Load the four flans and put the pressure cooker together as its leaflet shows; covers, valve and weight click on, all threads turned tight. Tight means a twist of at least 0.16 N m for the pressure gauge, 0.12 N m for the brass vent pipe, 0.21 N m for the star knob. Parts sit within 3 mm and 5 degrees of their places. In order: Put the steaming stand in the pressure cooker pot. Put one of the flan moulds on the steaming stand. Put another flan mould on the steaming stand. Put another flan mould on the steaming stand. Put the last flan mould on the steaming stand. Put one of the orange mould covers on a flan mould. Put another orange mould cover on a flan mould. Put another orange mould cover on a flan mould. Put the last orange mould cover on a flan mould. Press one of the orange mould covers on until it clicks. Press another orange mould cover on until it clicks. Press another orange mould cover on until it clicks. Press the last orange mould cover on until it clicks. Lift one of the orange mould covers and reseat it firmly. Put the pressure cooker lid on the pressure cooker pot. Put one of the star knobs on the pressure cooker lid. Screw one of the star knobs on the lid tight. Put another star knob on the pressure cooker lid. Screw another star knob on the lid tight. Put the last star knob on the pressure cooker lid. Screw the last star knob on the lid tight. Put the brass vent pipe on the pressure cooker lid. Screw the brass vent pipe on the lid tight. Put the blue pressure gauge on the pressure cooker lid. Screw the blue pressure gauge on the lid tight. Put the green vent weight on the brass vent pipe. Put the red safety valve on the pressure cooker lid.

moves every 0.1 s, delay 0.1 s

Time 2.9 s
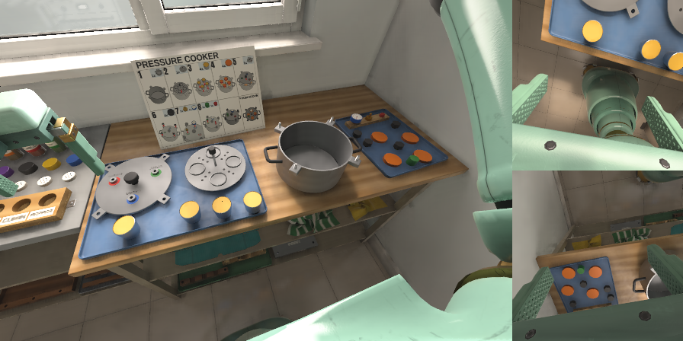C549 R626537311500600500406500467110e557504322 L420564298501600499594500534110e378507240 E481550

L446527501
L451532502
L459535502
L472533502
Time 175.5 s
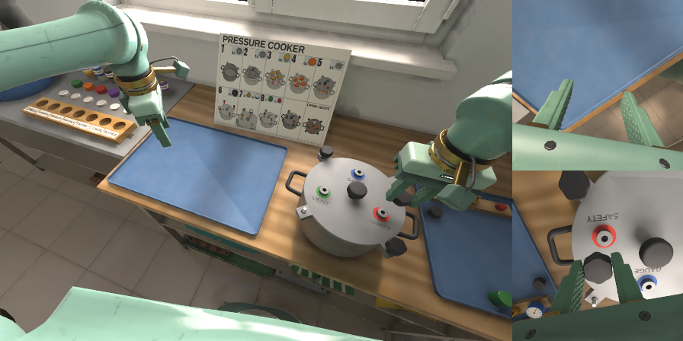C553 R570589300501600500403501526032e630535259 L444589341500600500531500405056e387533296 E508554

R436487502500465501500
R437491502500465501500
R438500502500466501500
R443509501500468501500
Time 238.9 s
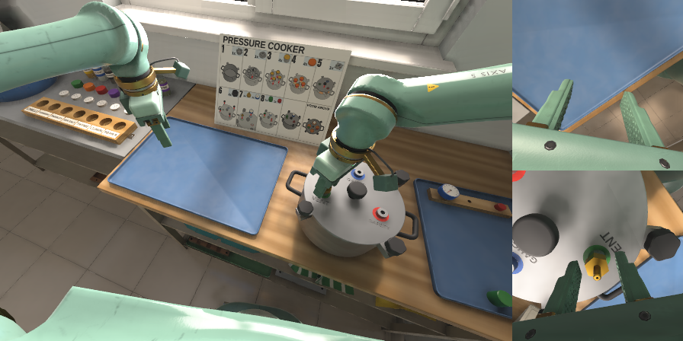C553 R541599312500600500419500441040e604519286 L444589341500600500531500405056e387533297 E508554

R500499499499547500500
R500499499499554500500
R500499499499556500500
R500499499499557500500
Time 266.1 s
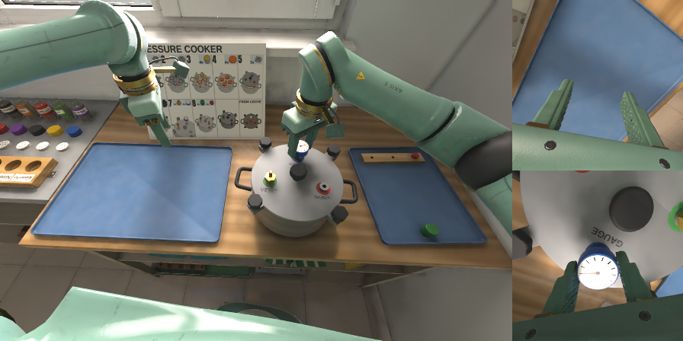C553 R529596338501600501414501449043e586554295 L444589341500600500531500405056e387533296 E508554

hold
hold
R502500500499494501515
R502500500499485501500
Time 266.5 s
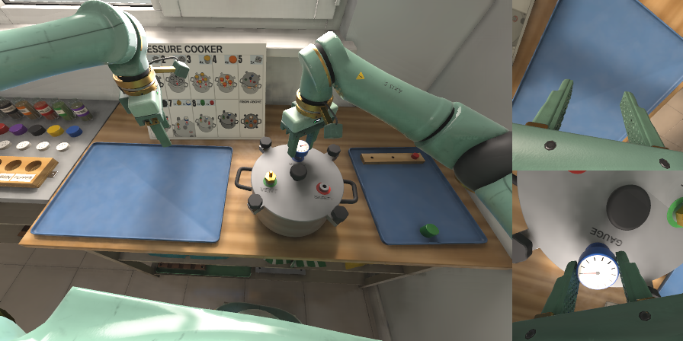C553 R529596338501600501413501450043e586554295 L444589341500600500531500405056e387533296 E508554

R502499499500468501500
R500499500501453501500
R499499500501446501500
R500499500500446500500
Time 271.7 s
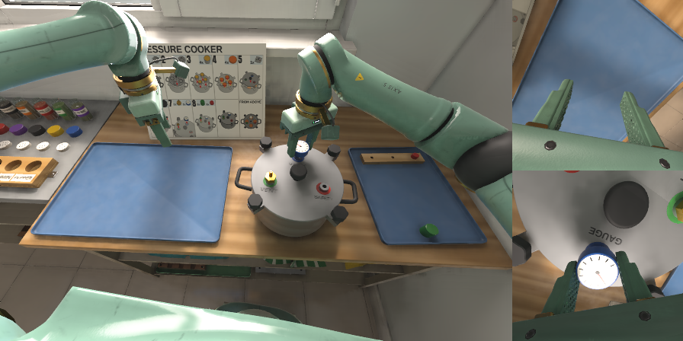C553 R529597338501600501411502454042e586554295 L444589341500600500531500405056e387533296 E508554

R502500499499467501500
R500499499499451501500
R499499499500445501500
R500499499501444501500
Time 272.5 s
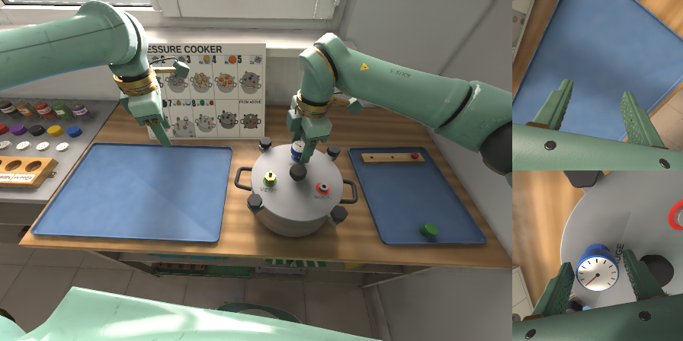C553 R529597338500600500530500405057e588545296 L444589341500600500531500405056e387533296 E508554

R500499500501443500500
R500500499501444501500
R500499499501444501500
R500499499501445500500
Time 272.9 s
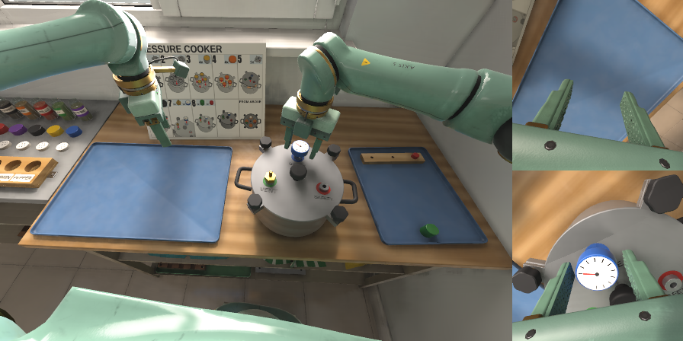C553 R529597338500600500592500460057e588540296 L444588341500600500531500405056e387533296 E508554

R500499500501444500500
R500500500500444500500
R500499499501443500500
R500499499501444501500
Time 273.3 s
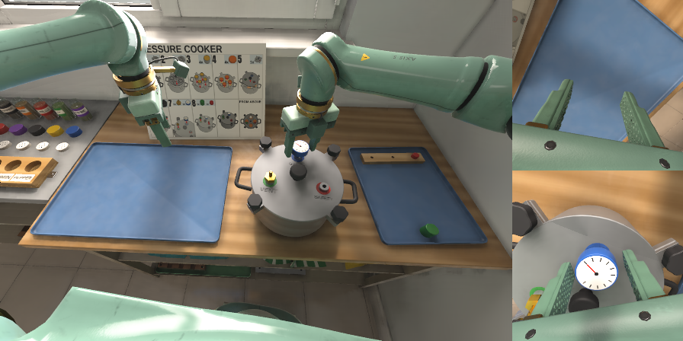C553 R529597338500600500591500542057e588535296 L444588341500600500531500405056e387533296 E508554

R500499499501444501500
R500499500501444500500
R499500499501444500500
R499499500501447500500
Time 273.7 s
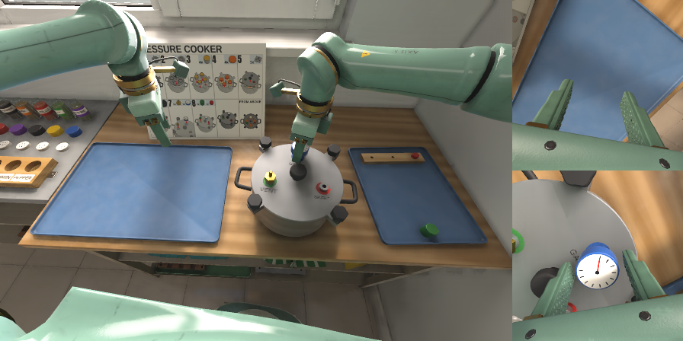C553 R529596338500600500529500596057e587531296 L444588341500600500531500405056e387533296 E508554

R500499499500467500500
hold
R501500500500499500500
hold
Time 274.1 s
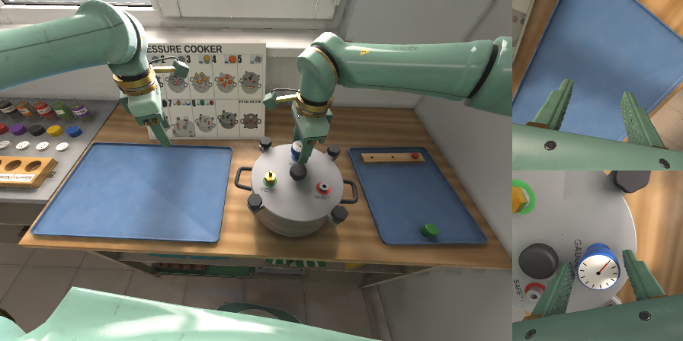C553 R529596338500600500489500599057e586528296 L444588341500600500531500405056e387533296 E508554

R500500499500501500460
R500499499500506500460
R500499499500515500460
R500499499500532500490
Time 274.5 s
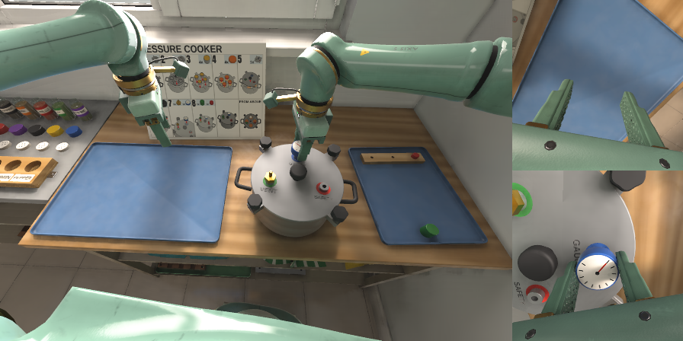C553 R529597338500600500495500600043e587528296 L444588341500600500531500405056e387533296 E508554

R500499499499548500490e503510499
R500499499499555500490
R500499499499556500500
R500499499499556500500
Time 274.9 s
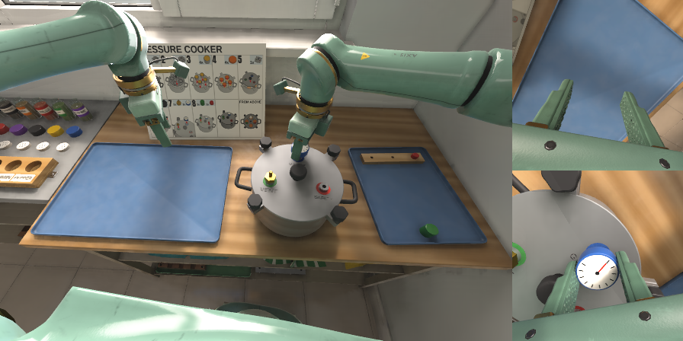C553 R529597338500600501561499579042e587532296 L444589341500600500531500405056e387533296 E508554

R500499499498556500500
R500499500498556501500
R500499500499556501500
R501499500499556501500
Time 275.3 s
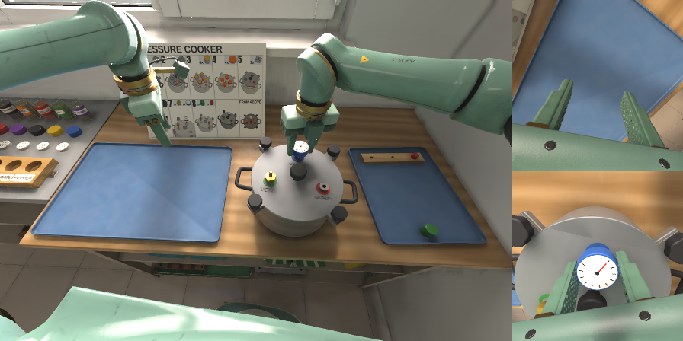C553 R529597338501600500600499507042e588536296 L444589341500600500531500405056e387533296 E508554

R501499500499556501500
R501499500499556501500e501515499
R501499500499556500500
R501499500499556500500
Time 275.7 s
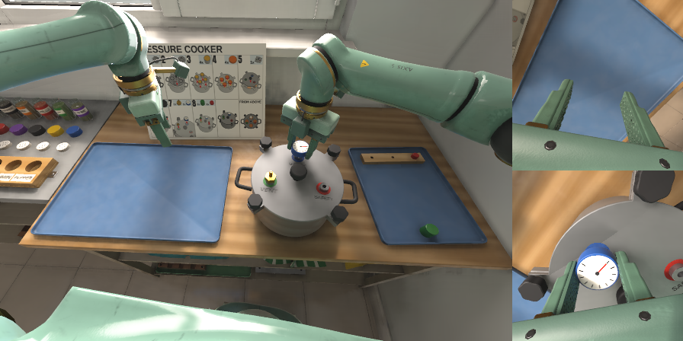C553 R529597338500600500572500430042e588541296 L444589341500600500531500405056e387533296 E508554

R501499500499556500500
R501499500499556500500
R502499500498556500500
R502499500498556500500
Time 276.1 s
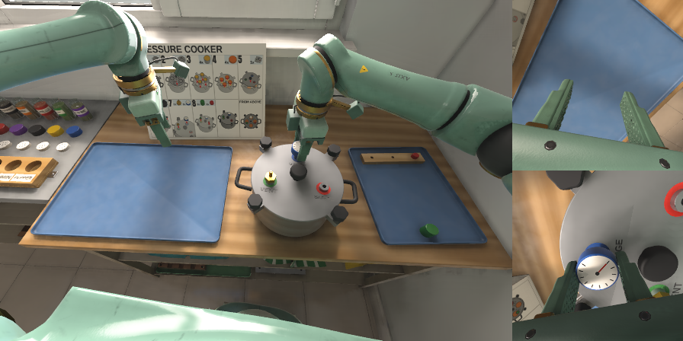C553 R529597338500600501495501400042e588546296 L444589341500600500531500405056e387533296 E508554

R502499500498556500500
R502499500498556501500e495516498
R502499500498552501500
R501499499498533501500
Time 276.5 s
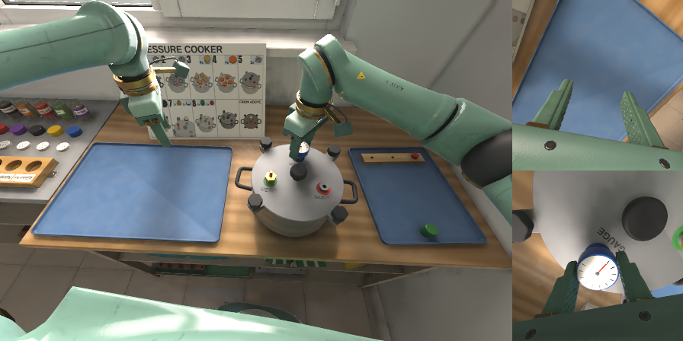C553 R529597338501600501423501436042e586552295 L444589341500600500531500405056e387533296 E508554

hold
hold
hold
R501499499499493501515
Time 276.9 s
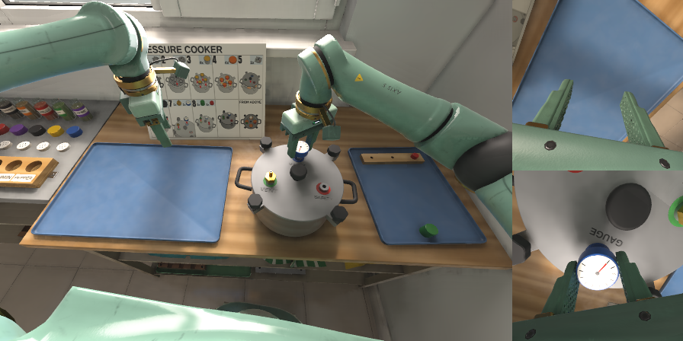C553 R529597338501600501412501453042e585554295 L444589341500600500531500405056e387533296 E508554

R501499499499484501500
R501499499499468501500
R500499499500453501500
R499500499500446501500
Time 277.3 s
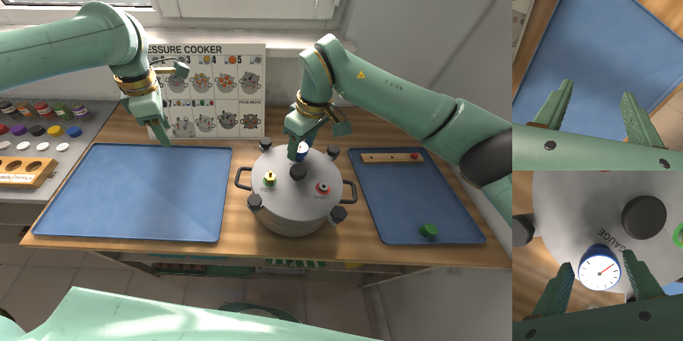C553 R529597338500600500433500426057e586552295 L444589341500600500531500405056e387533296 E508554

R500500499501445501500
R500499499501446500500
R500499499501445500500
R499499500501444500500
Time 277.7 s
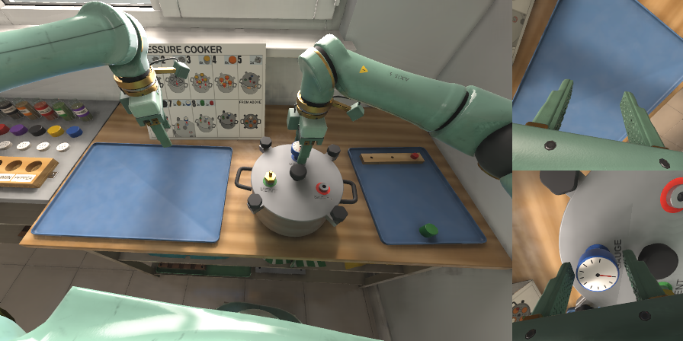C553 R529597338500600500510500400057e587547296 L444589341500600500531500405056e387533296 E508554

R500499500501446501500
R500499499501446501500
R500499499501446500500
R500499499501445500500
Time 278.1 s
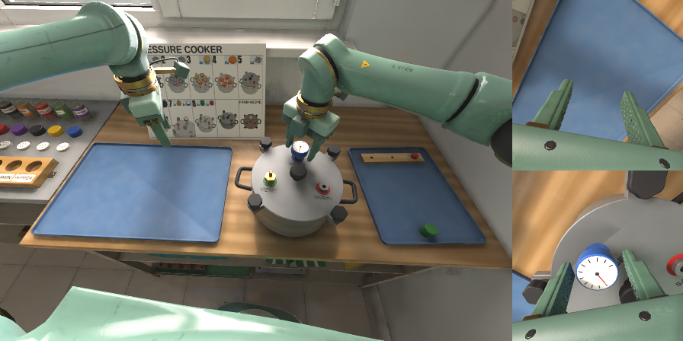C553 R529597338500600500580500440057e588541296 L444589341500600500531500405056e387533296 E508554

R500499500501446500500
R500499500501445500500e499493501
R500500499501445500500
R500500499501446501500
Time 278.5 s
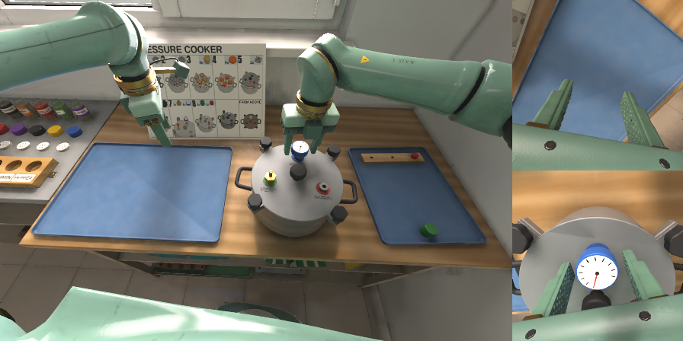C553 R529597338500600500598500518057e588536296 L444589341500600500531500405056e387533296 E508554

R500499499500446501500
R500499499501446500500
R499499500501444500500
R499499500501444500500
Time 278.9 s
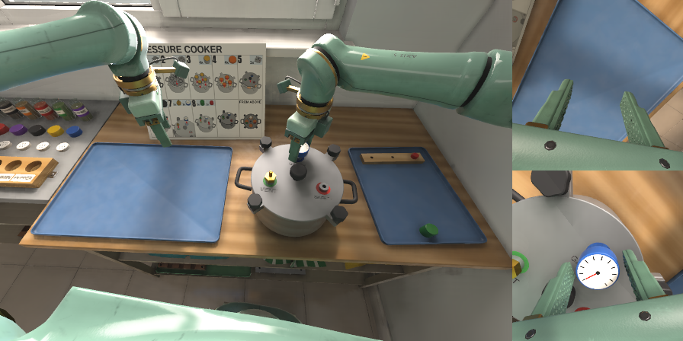C553 R529597338500600500554500584057e587532296 L444589341500600500531500405056e387533296 E508554

R500499499501446500500
R500499499501445501500
R500500500500449501500
R501500500500468500500
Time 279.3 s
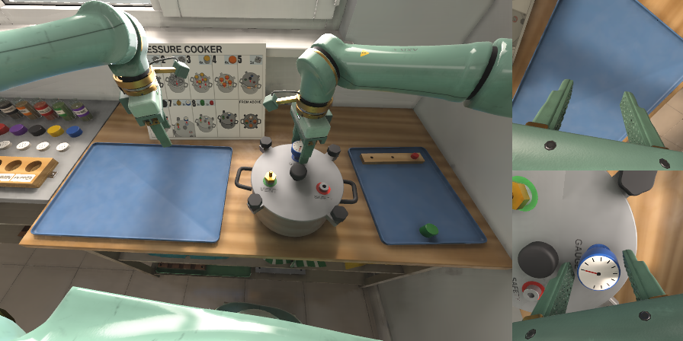C553 R529597338500600500474500597057e587529296 L444589341500600500531500405056e387533296 E508554

hold
R500499499500499500500
R500499499500500500500
hold
R500500500500501500460
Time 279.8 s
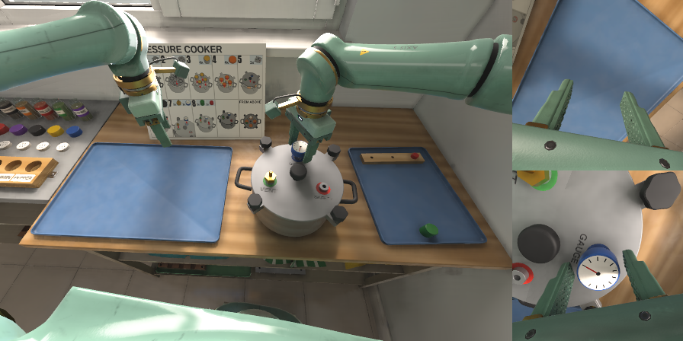C553 R529597338500600500457500590057e586527296 L444589341500600500531500405056e387533296 E508554

R500500500500507500460
R500499499500515500460
R500499499500531500490
R500500499499547500490
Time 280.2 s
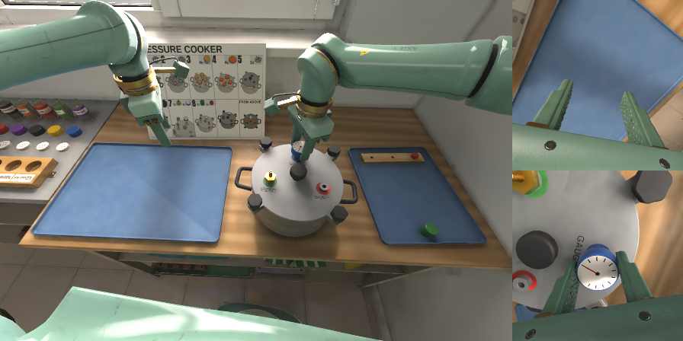C553 R529597338500600500472500596043e586528296 L444589341500600500531500405056e387533296 E508554

R500500499499555500490
R500499499499556500500e502511500
R500499499498556500500
R500499499498556500500
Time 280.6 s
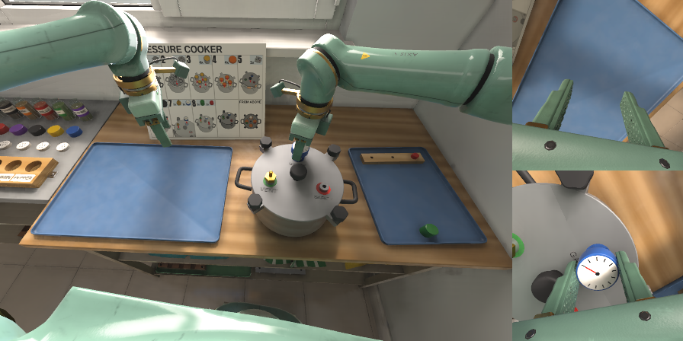C553 R529597338500600501551499586043e587531296 L444589341500600500531500405056e387533296 E508554

R500499499498556500500
R500500499498555501500
R500499499498555501500
R500499499498555501500
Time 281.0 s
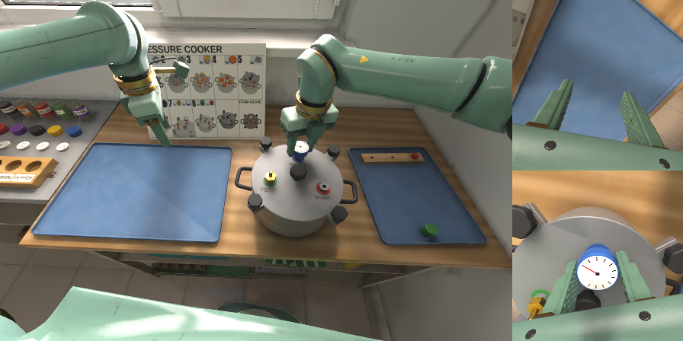C553 R529597338501600501598499520043e588535296 L444589341500600500531500405056e387533296 E508554

R500499499499556501500
R500499499499556501500
R500499499499556501500e501516499
R500499499499556501500
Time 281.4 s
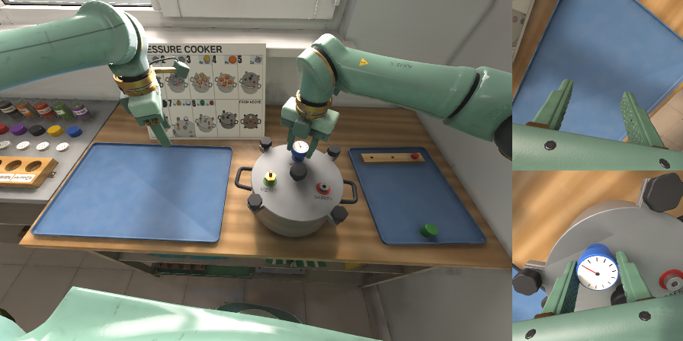C553 R529597338501600500580499440043e588539296 L444589341500600500531500405056e387533296 E508554

R500499499499555501500
R500499499499556500500
R500499499499556500500
R500499499499555500500
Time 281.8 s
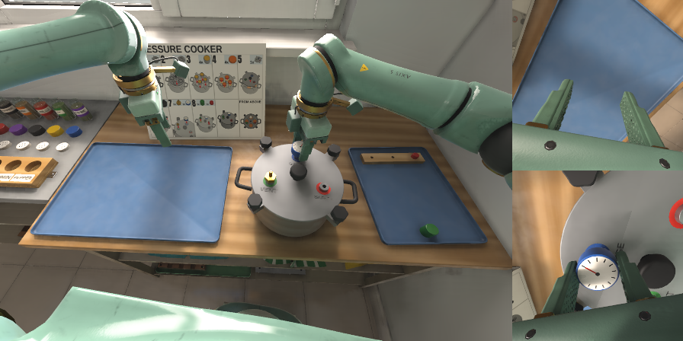C553 R529597338500600501509501400043e588545296 L444589341500600500531500405056e387533296 E508554

R500499500498555500500
R501499500498553500500
R501499500499533501500
hold
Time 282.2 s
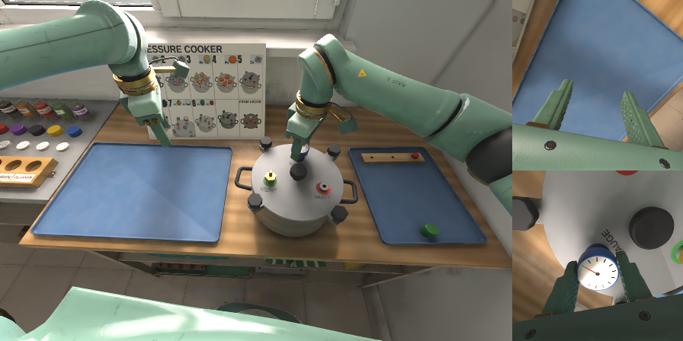C553 R529597338501600501437501422043e587550295 L444589341500600500531500405056e387533296 E508554

R501499500499502501500
hold
R500499500499501501514
hold
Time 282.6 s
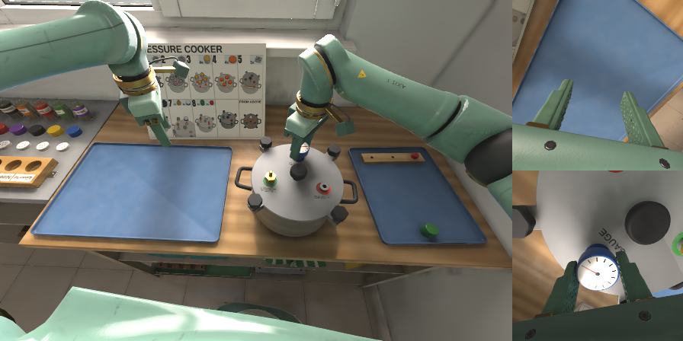C553 R529597338501600501434501425044e587551295 L444589341500600500531500405056e387533296 E508554

hold
R500500499
R500498499
R500486499
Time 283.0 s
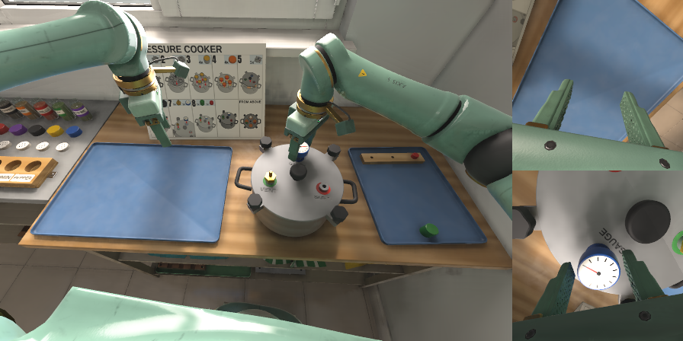C553 R529597338500600500433500425057e587551295 L444589341500600500531500405056e387533296 E508554

R502474498500498500500
R512475494500491500500
R524482488500482500500
R537493481500474500500
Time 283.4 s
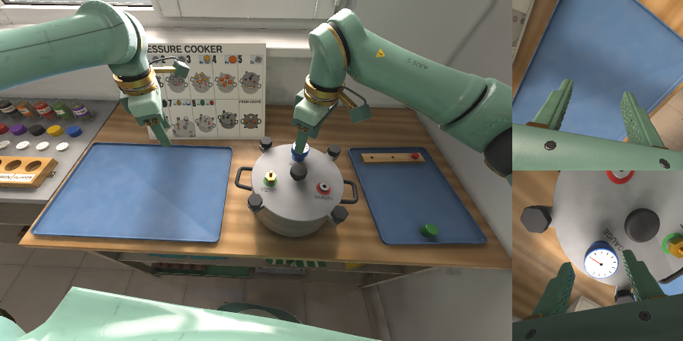C553 R533588336500600500441500419057e589546295 L444589341500600500531500405056e387533296 E508554

R547503477500468500500
R552509474500466500500
R553513474500466499500
R553515474500465499500
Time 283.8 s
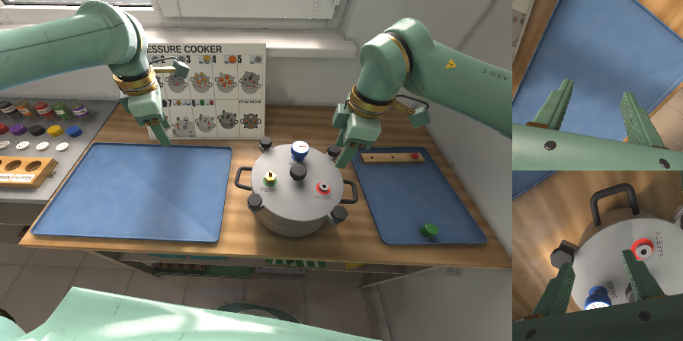C553 R552590327499600500483500401057e607543285 L444589341500600500531500405056e387533296 E508554

R553516474500464500500
R551515474500465500500
R551515474500466499500
R552516474500466499500
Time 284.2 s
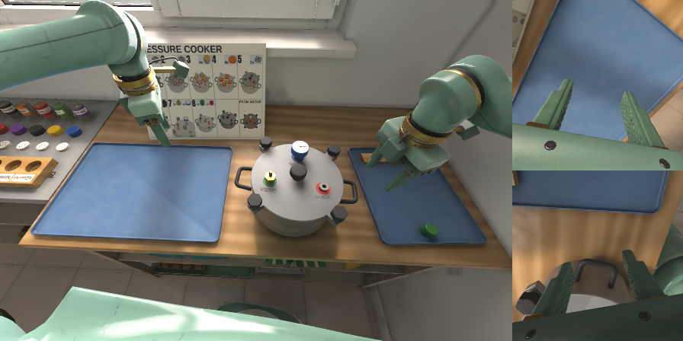C553 R575597316500600500536500407057e625542267 L444589341500600500531500405056e387533296 E508554

R551517475500466500500
R550518476501466500500
R550520476501466499500
R548523476500466499500
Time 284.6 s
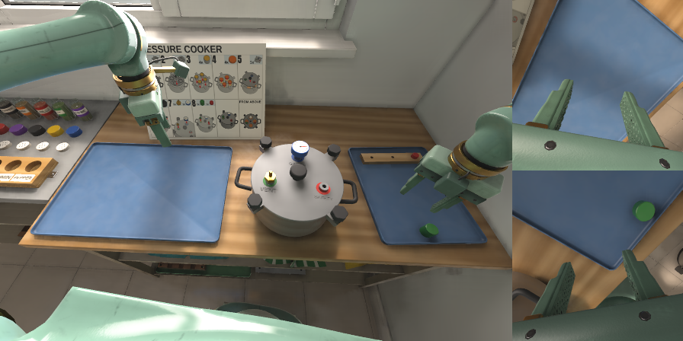C553 R597604305499600500577501436057e635541246 L444589341500600500531500405056e387533296 E508554

R543525479500468499500
R529524486501475500500
R515522492500482500500
R506513497500490499500
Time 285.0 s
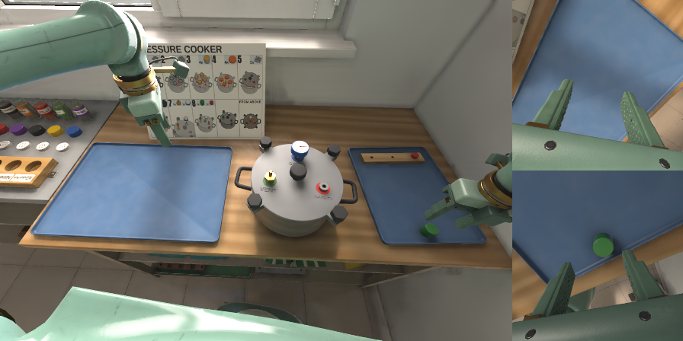C553 R613615297499600500597501474057e638541233 L444588341500600500531500405056e386533296 E508554

hold
hold
hold
R500512500500501500488
R501524500
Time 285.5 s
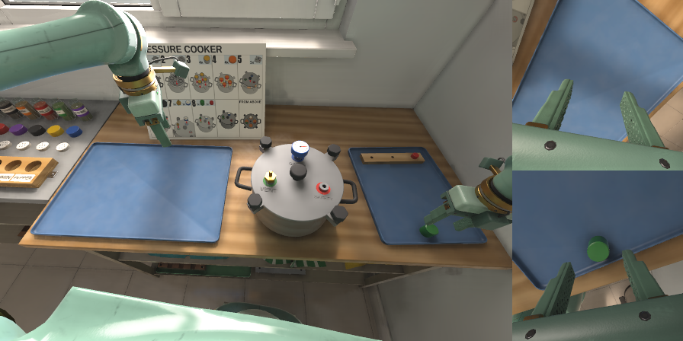C553 R614617297500600500598500480057e638541232 L444589341500600500531500405056e387533296 E508554

R501525500
R500520500
R499512500
hold
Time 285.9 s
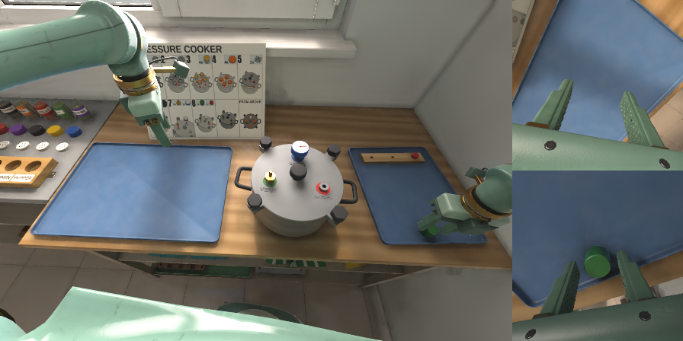C553 R614627297500600500598500479045e637544235 L444589341500600500531500405056e387533296 E508554

hold
R500499499
R500499499500500500460
R500499500500500500460
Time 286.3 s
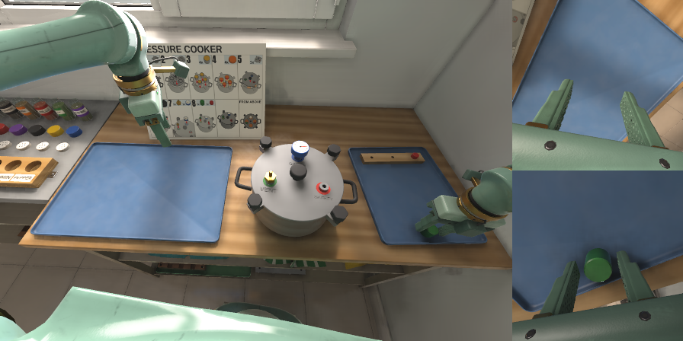C553 R614628297500600500598500479045e637545235 L444589341500600500531500405056e387533296 E508554

R500499500500500500464
hold
R500497499
R500485499
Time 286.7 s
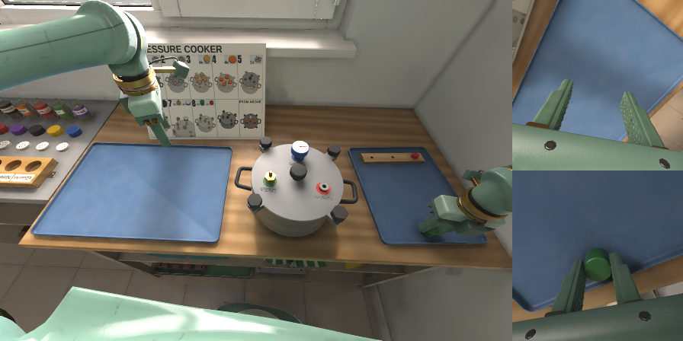C553 R614628297500600500598500479029e637545235 L444589341500600500531500405056e387533296 E508554

R498473500
R487465502
R473465505
R460469507
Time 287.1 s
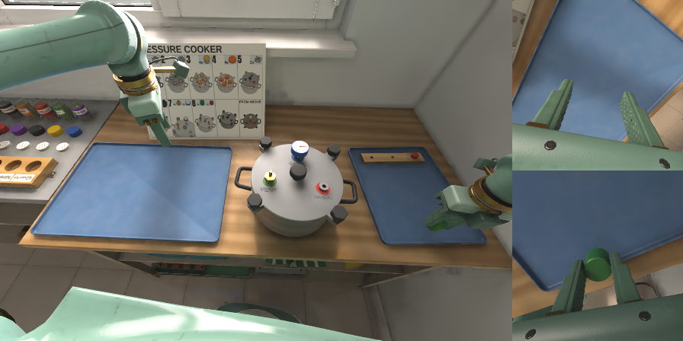C553 R610617298500600500598500479029e637542233 L444588341500600500531500405056e387533297 E508554

R451473509
R446475509e492497535
R445477509
R445479509
